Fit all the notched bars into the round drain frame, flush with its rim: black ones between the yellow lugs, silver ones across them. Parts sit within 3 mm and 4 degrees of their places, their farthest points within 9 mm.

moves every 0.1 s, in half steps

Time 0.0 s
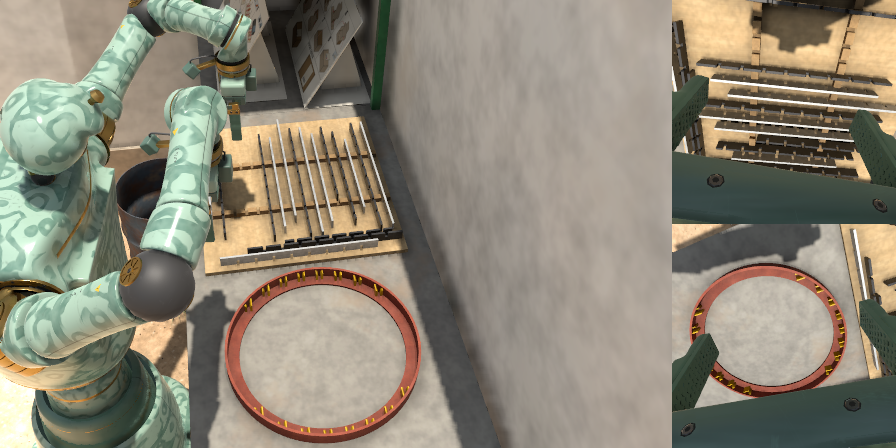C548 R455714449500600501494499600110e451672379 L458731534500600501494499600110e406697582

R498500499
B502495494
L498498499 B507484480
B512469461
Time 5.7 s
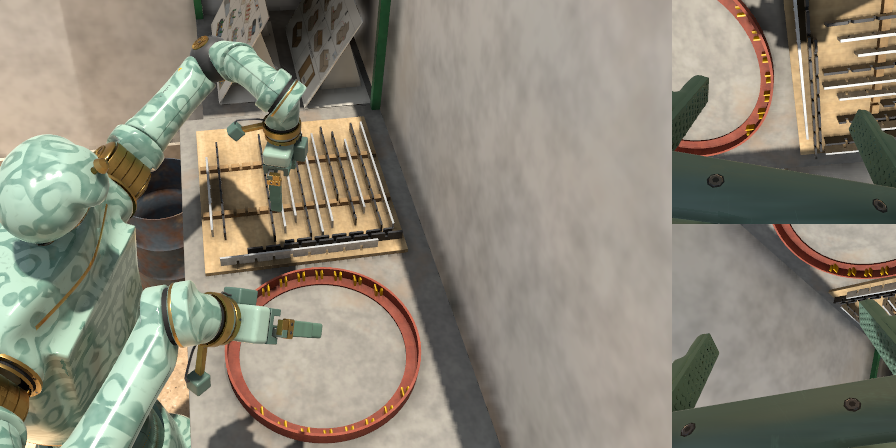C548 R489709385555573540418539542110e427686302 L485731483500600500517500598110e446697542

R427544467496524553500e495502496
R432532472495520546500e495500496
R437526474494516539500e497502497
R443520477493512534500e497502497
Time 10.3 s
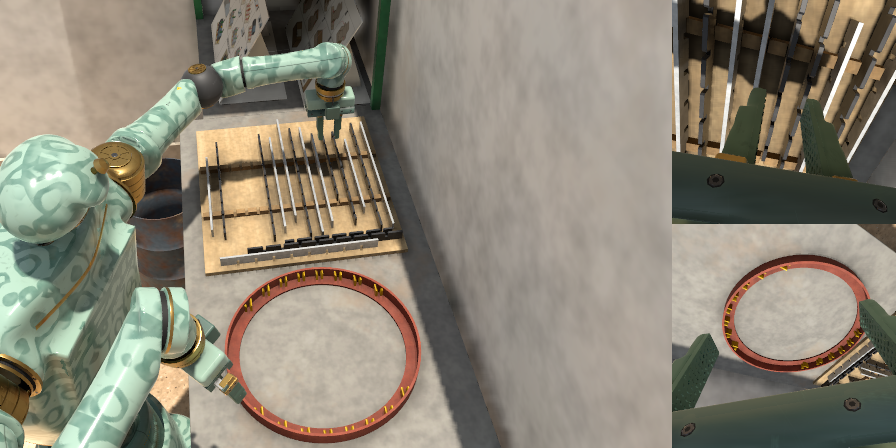C548 R463720374514596524420497560110e424687300 L508770566500600500598500519028e436721551

L500534500
L500516500500500500500
hold
hold
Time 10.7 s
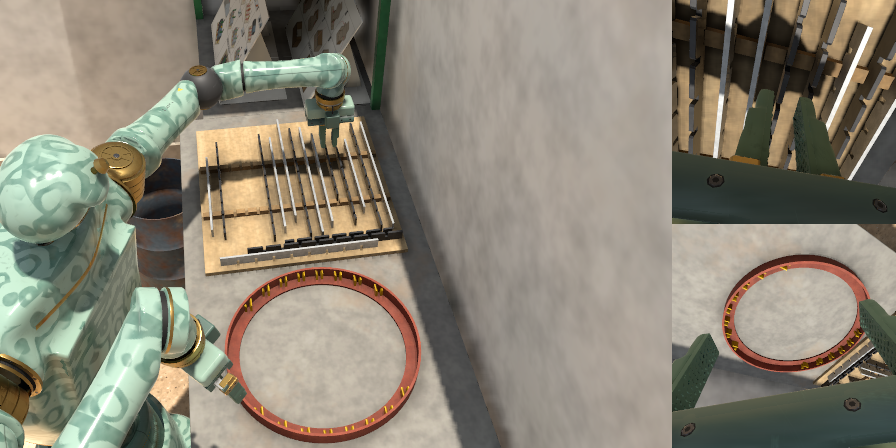C548 R463720374514596524420497560110e424687300 L508775566500600500598500519017e436722551

hold
L499506497
L500514496
L501528494
L503536493498502499500
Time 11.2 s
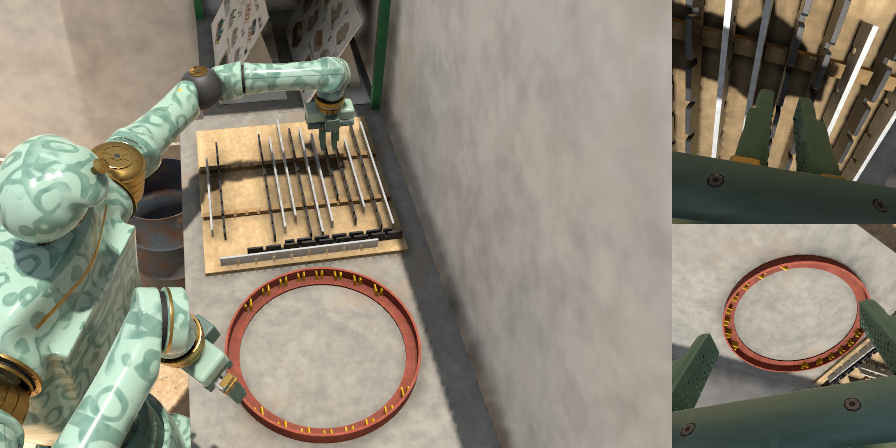C548 R463720374514596524420497560110e424687300 L508778565500600500598500519017e436722551

L502536495
L502530496
L499528497
L498526499
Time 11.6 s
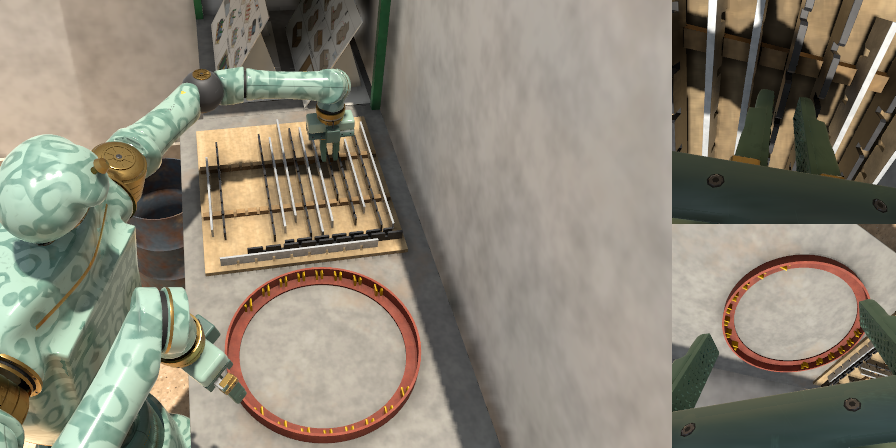C548 R463720374514596524420497560110e424687300 L509786564501600499598500518017e436724550

L499522502
L500516500
L500508500
L498502499
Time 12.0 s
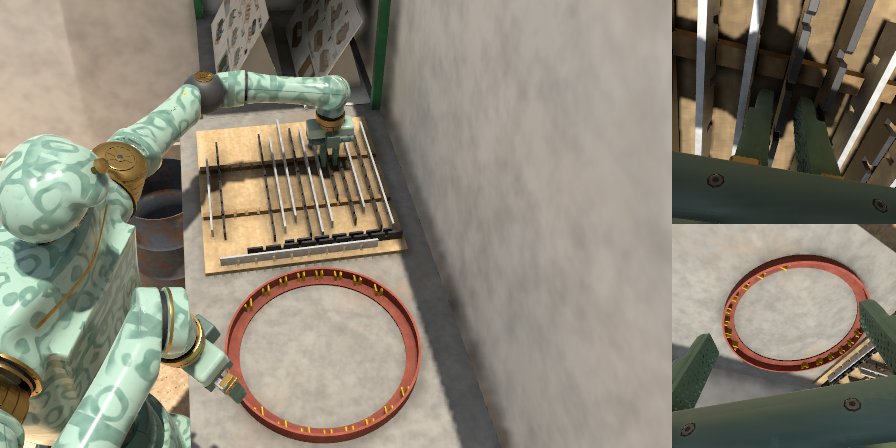C548 R463720374514596524420497560110e424687300 L509789564501600499598500518017e437724550

hold
L498500499500500500483
hold
L500498500
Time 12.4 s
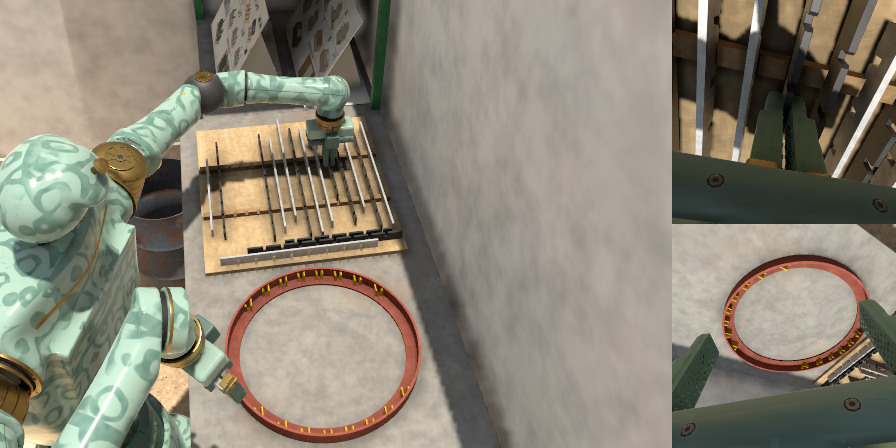C548 R463720374514596524420497560110e424687300 L508790564500600500598500518004e437724550

L500498500
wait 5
L498496499
hold
hold
hold
L500486500
L500472500
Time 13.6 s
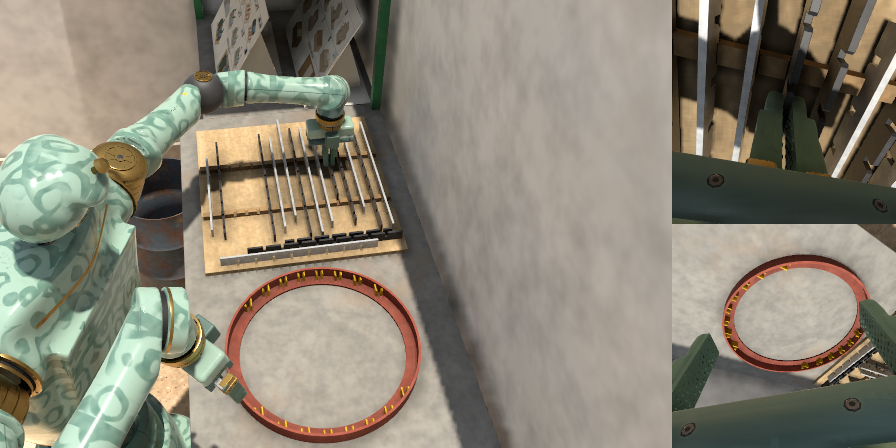C548 R463720374514596524420497560110e424687300 L509789564501600499598500518005e437724550

L498456499
L499444497
L500442491
L503448477
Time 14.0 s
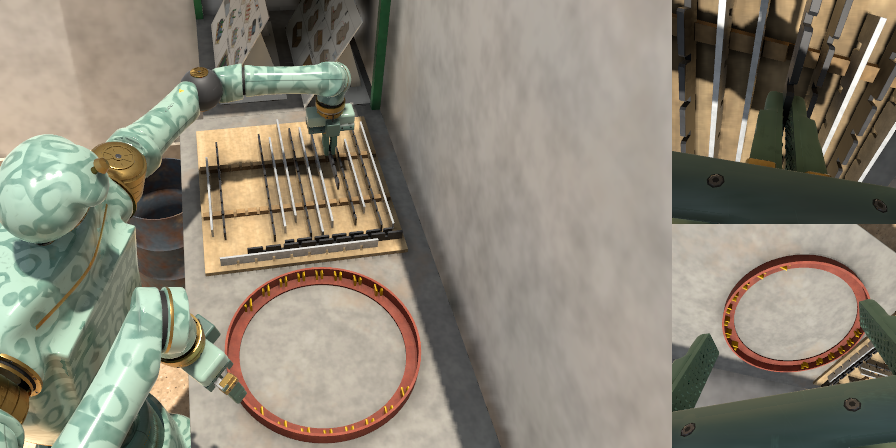C548 R463720374514596524420497560110e424687300 L509779564501600500598499518005e436722551

L511460450
L518474425
L524488408
L526494398497502501500
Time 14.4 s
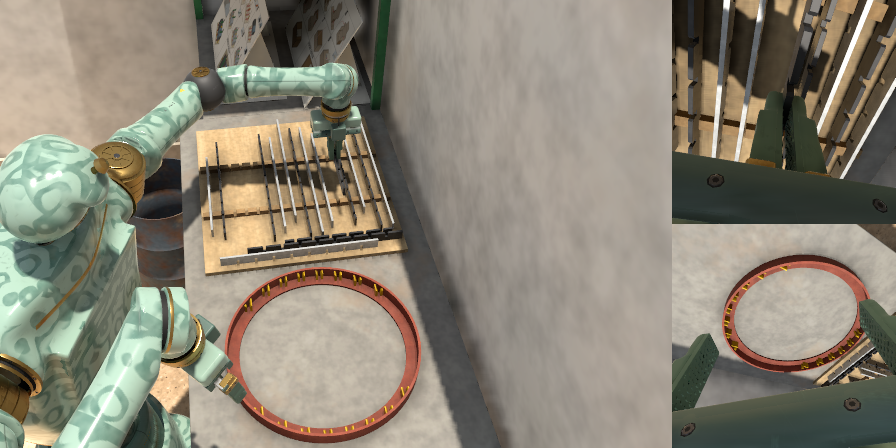C548 R463720374514596524420497560110e424687300 L511773552501600500598499518005e438722550

L526498393
L526498393
L526498393
L526498393
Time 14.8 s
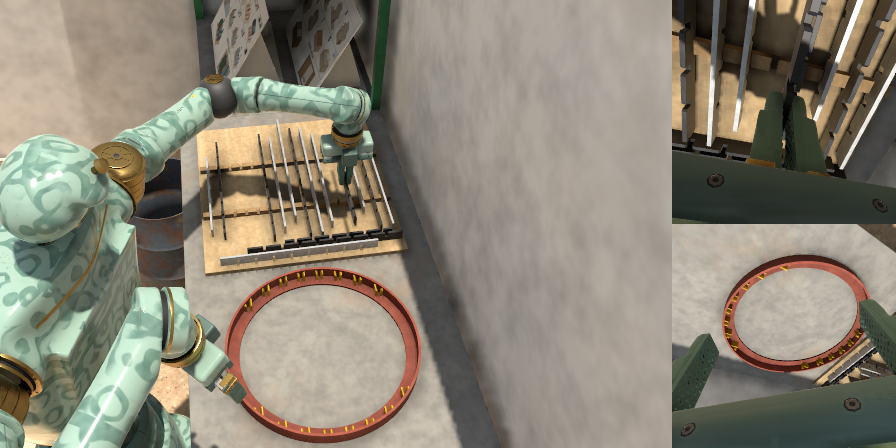C548 R463720374514596524420497560110e424687300 L518773527500600499598500518005e446724545

L526498391
L526498393
L526498393e552498457
L527498396
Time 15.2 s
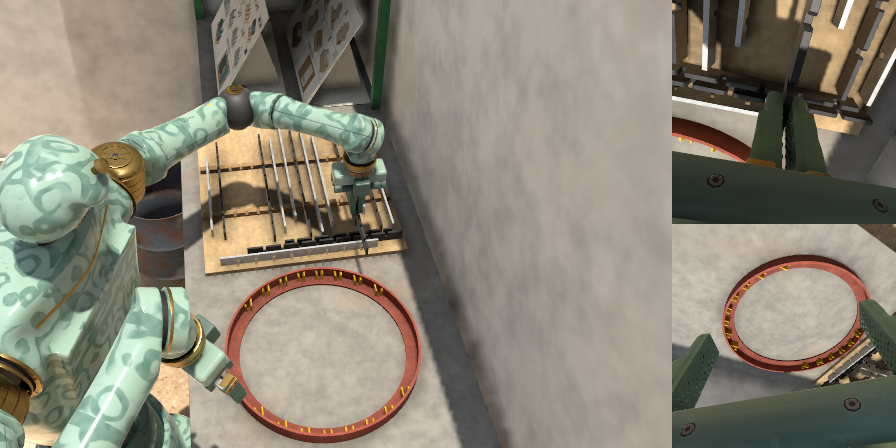C548 R463720374514596524420497560110e424687300 L524773505500600499598500518005e457725537

L528496394498500499500
L526498393498502499500
L526496393
L526498393
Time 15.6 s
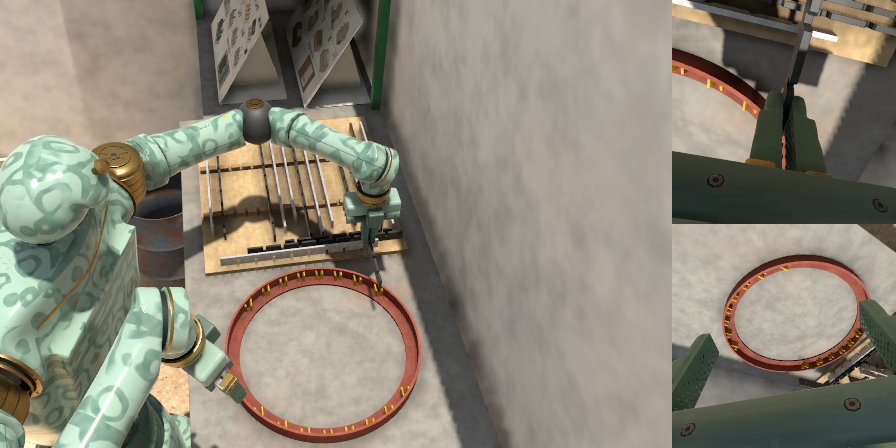C548 R463720374514596524420497560110e424687300 L529773485500600498599500517005e469725525

L527498396
L526498393
L526496393
L526496391
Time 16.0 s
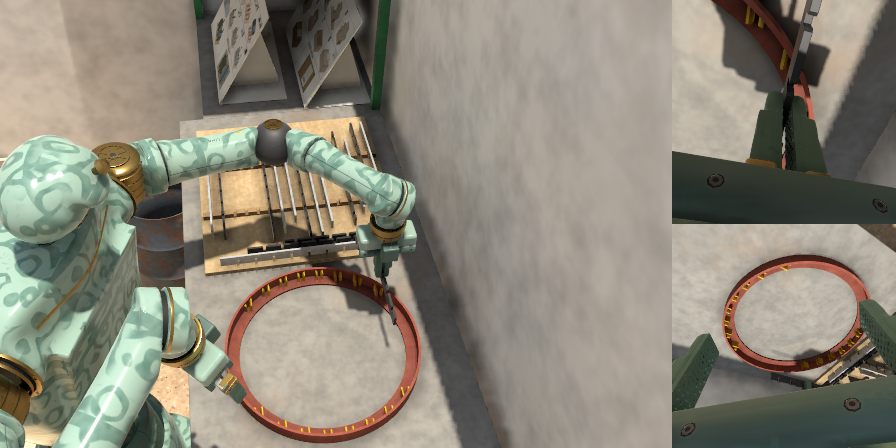C548 R463720374514596524420497560110e424687300 L534773463500600498599501517005e479724508

L527496396496500498500
L523500403
L519510423499502497500
L513522447
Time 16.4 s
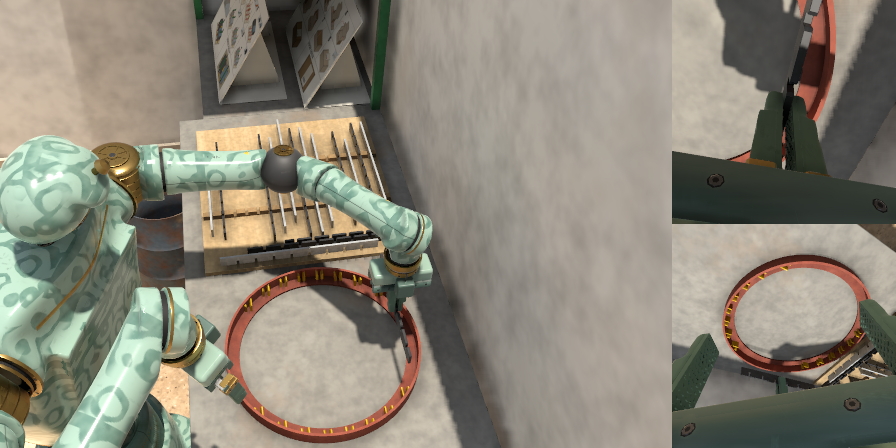C548 R463720374514596524420497560110e424687300 L540774440500600497599500517005e484724488

L507532470
L503538488
L502536496
L500528500
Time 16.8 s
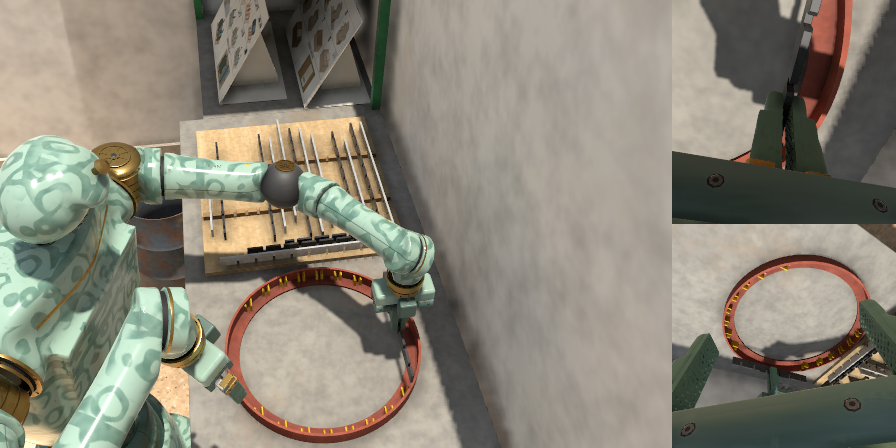C548 R463720374514596524420497560110e424687300 L541782435500600497599500516005e484728483

hold
L497502501
hold
hold
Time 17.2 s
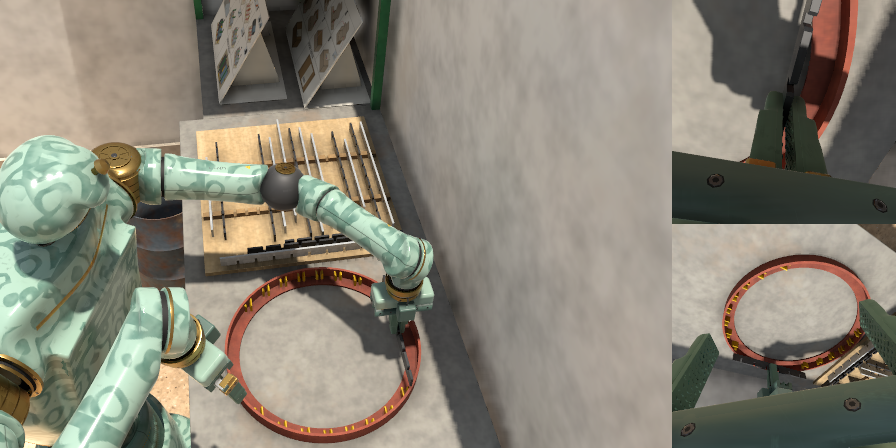C548 R463720374514596524420497560110e424687300 L541784435501600497599500516005e484729483

L496500500
L492502499
L488502497499498502500
L488504497
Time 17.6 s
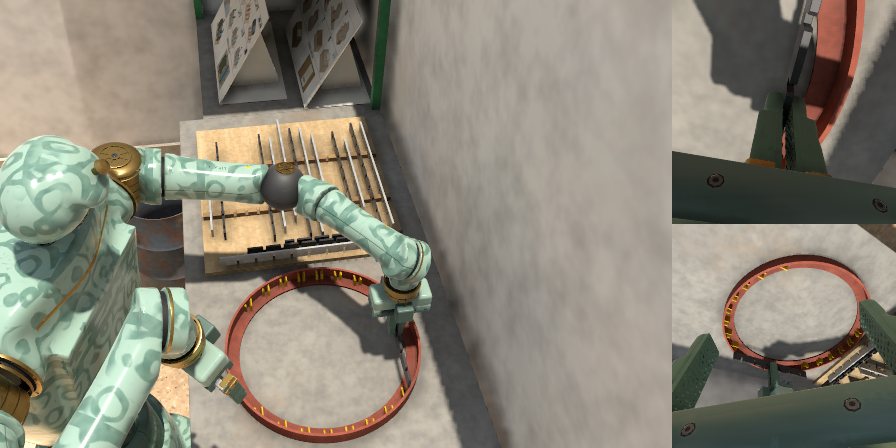C548 R463720374514596524420497560110e424687300 L540784435501600497599500516005e484730484

L492508499
L496512498
L498514499
L500514500
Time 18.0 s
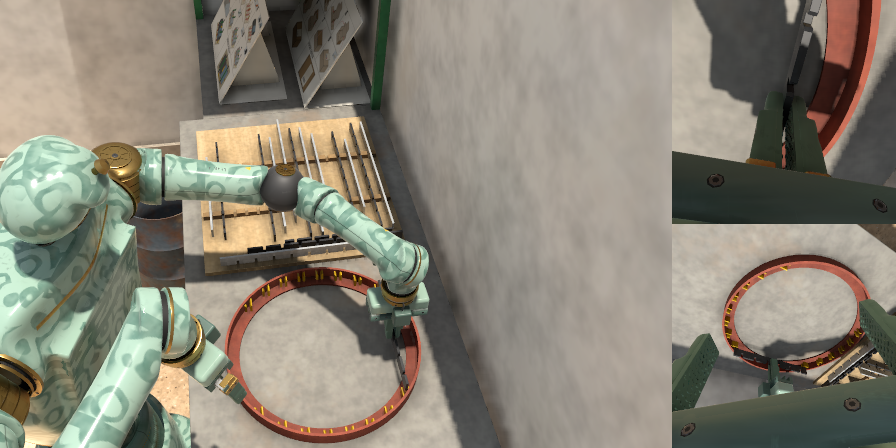C548 R463720374514596524420497560110e424687300 L539787435500600497599501517005e483731484

L500516500
L500516500
L497518501
L497514501
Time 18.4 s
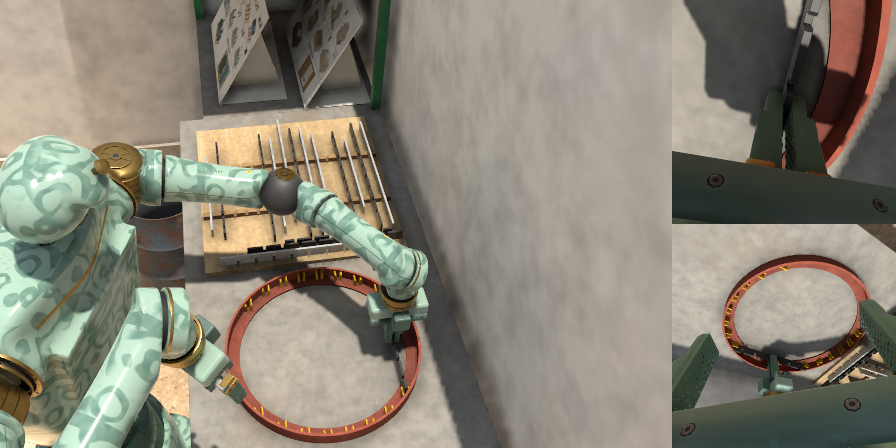C548 R463720374514596524420497560110e424687300 L539791435500600497599501517005e483734484

hold
L500502500
hold
hold
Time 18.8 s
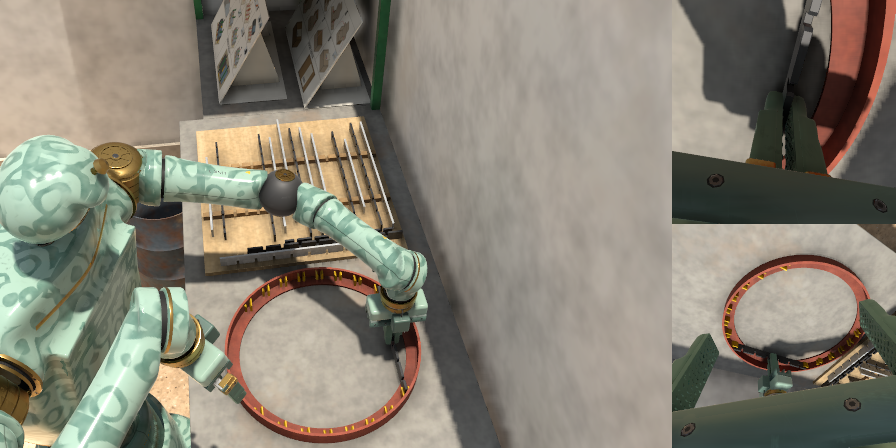C548 R463720374514596524420497560110e424687300 L539792435500600497599501517005e483734484

L498502499500500500515
hold
hold
L499498502
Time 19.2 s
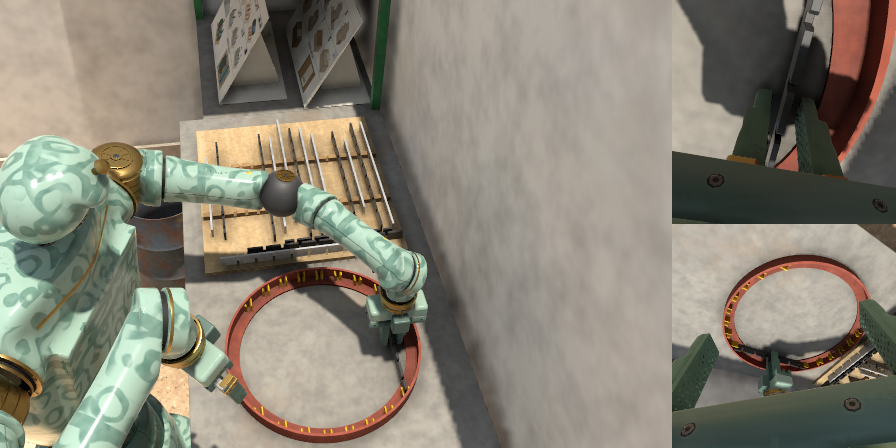C548 R463720374514596524420497560110e424687300 L539792434500600497599501517020e483734484

L499496502
L500486500
L500472500
L498450504
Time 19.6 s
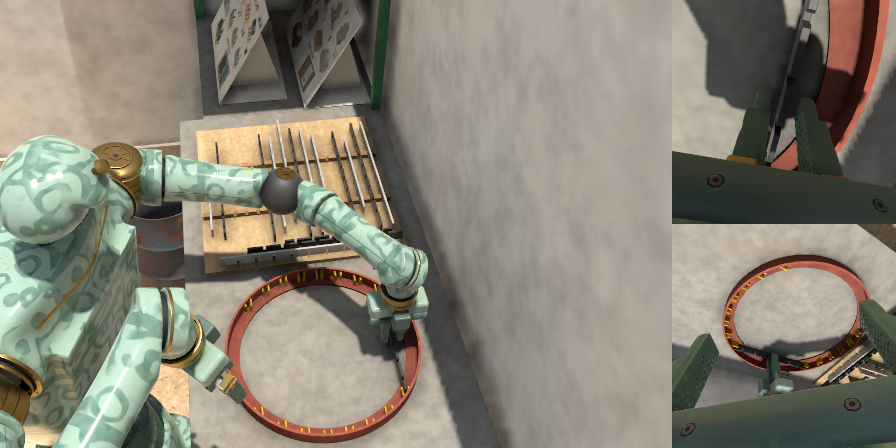C548 R463720374514596524420497560110e424687300 L539789435500600497599501517020e483733484

L497434512500500500497
L492434532
L488446556e492468562
L482468584
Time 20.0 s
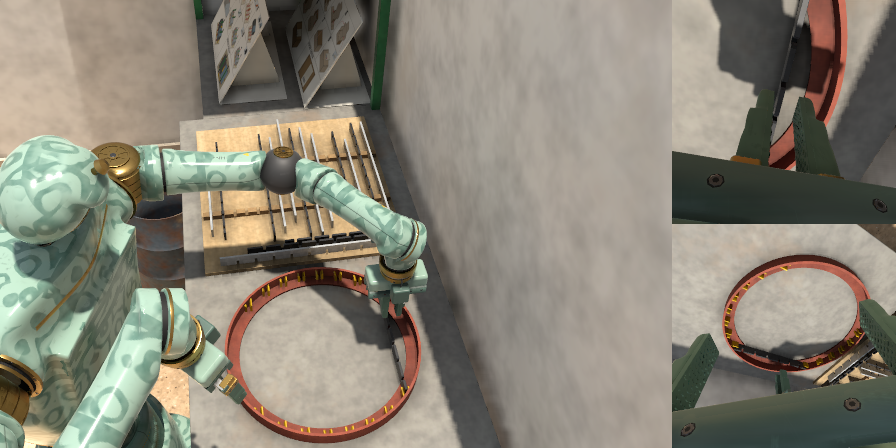C548 R463720374514596524420497560110e424687300 L538776443501600497599500517017e483726492

L479486602
L476498612
L478500613502500501500
L479500611
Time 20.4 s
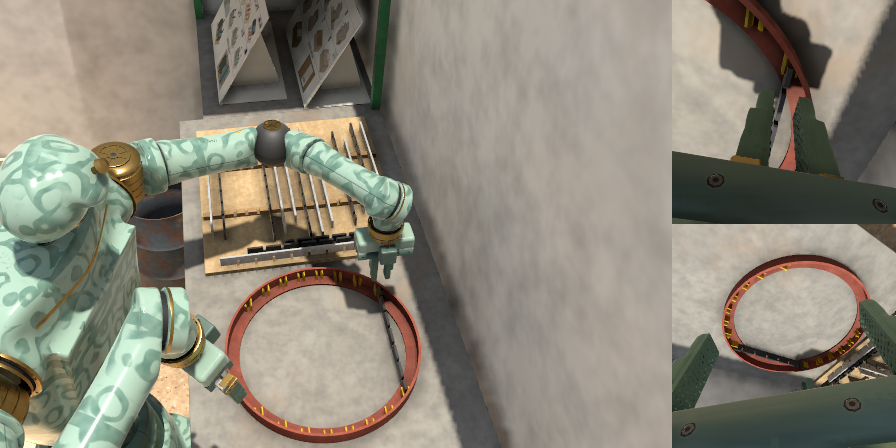C548 R463720374514596524420497560110e424687300 L533776466501600497599500517017e477726511

L478500613
L476500612
L477500610
L479500611502500501500
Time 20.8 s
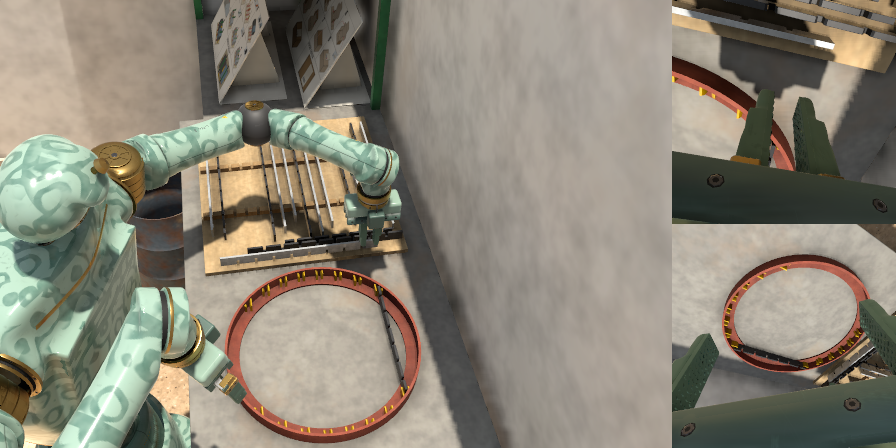C548 R463720374514596524420497560110e424687300 L529776486500600497599500517017e467726527

L479498611
L477498610
L478498613502498501500
L479498611
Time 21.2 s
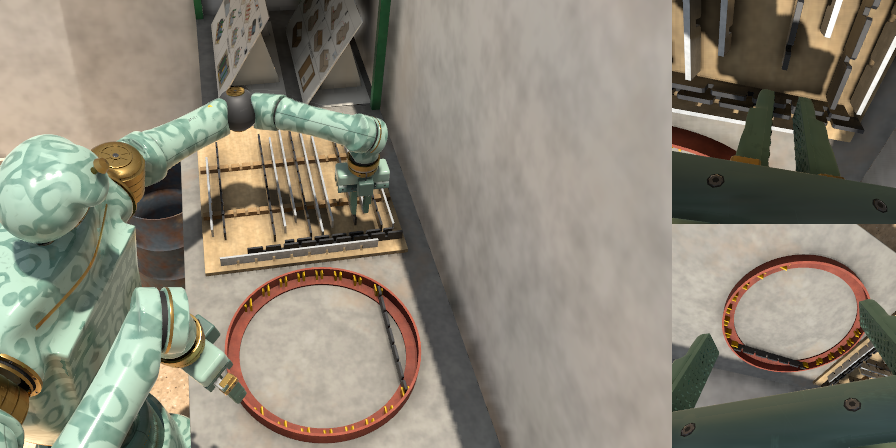C548 R463720374514596524420497560110e424687300 L525776513500600498598500518017e457726538

L479500611
L478500608
L477498610
L478498608502500501500
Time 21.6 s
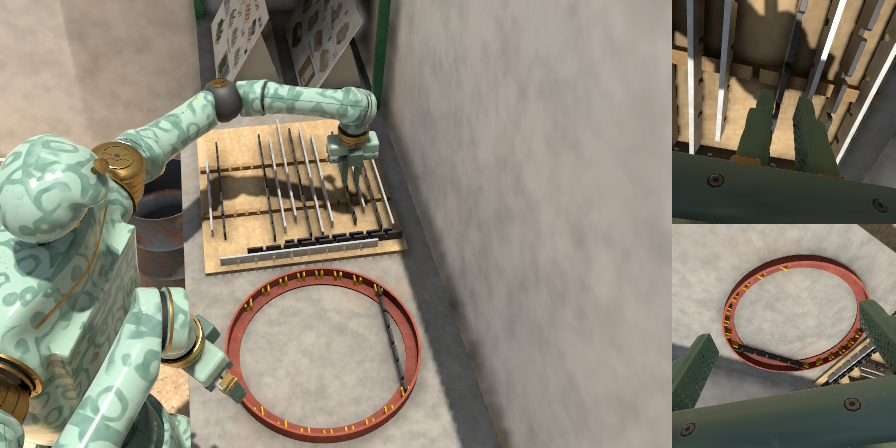C548 R463720374514596524420497560110e424687300 L521776533500600498598500518017e448725545

L481500601
L487508579503500499500
L490514557
L493522530
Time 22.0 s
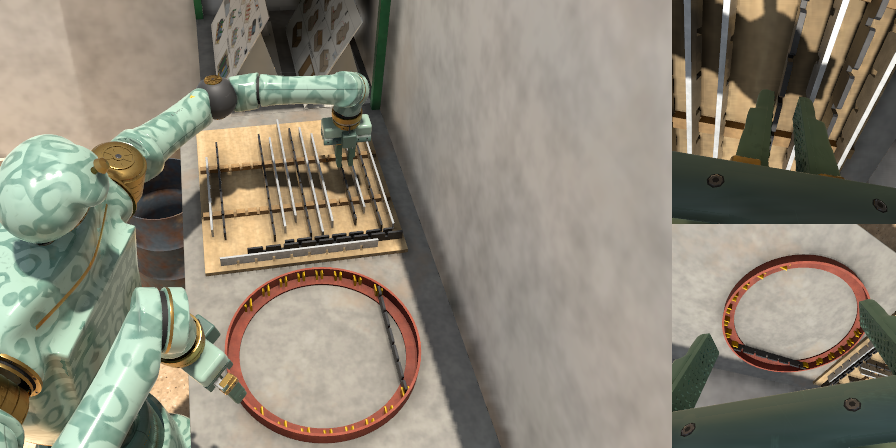C548 R463720374514596524420497560110e424687300 L517778552500600499598500518017e444725547

L498524510
L499516502
hold
hold
hold
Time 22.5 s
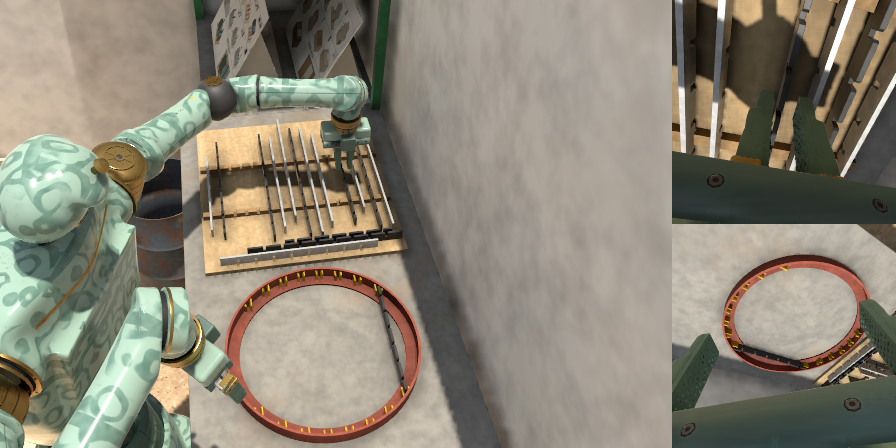C548 R463720374514596524420497560110e424687300 L517781552500600499598500518017e444726547

L499506497
L502512496
L501518498
L501522498
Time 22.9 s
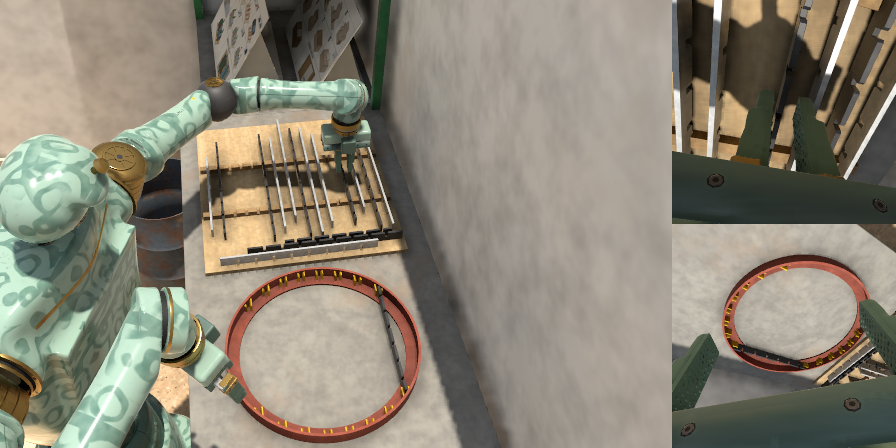C548 R463720374514596524420497560110e424687300 L517783552500600499598500518017e444726547

L498526499
L498526499
L500520500
L500514500
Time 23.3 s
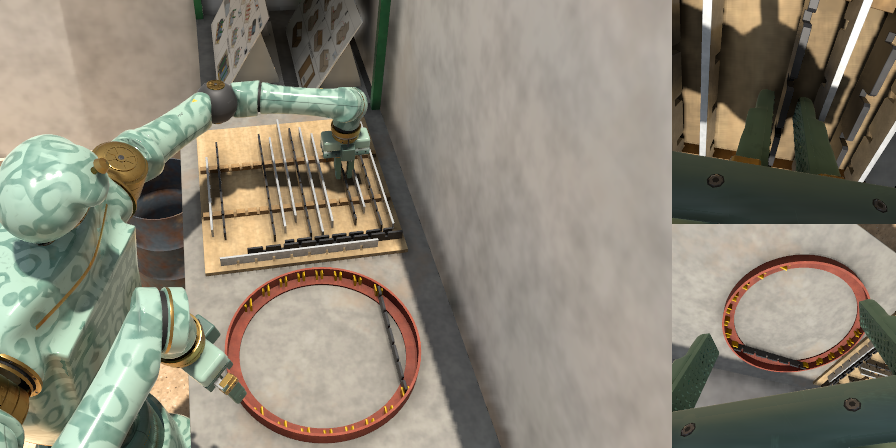C548 R463720374514596524420497560110e424687300 L517789551500600499598500518017e444728546

hold
hold
hold
L500500500500500500483
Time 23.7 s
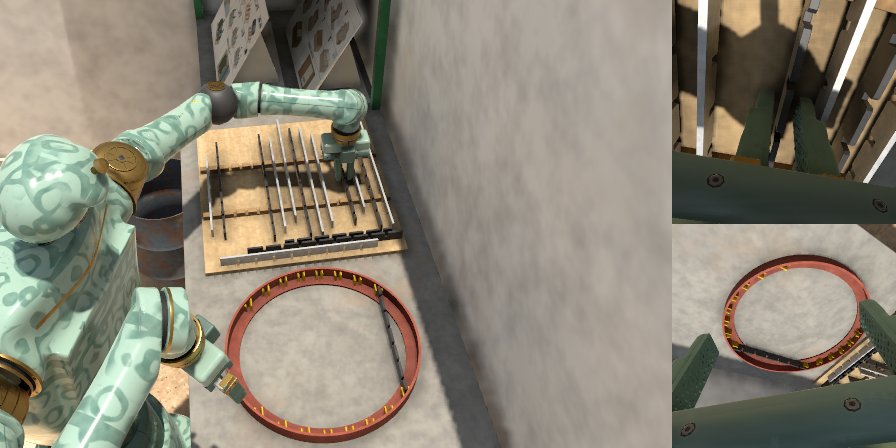C548 R463720374514596524420497560110e424687300 L517790551500600499598500518017e444728546

hold
hold
hold
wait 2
L498486499
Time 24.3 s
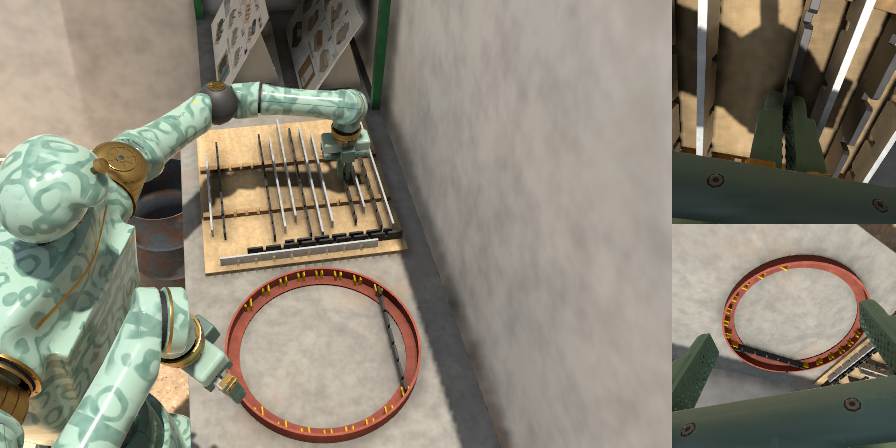C548 R463720374514596524420497560110e424687300 L517790551500600499598500518005e444728546

L498472499
L500452500
L499440497
L499438487
